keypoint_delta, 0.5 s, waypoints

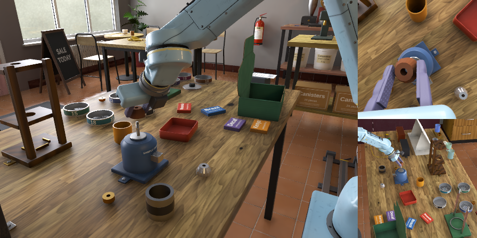R -90 235 626, -36 79 49, 81 1 59, 35. Camera 401, 0 39 92, 100 1 0

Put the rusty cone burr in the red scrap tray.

R562569654547500543545500503
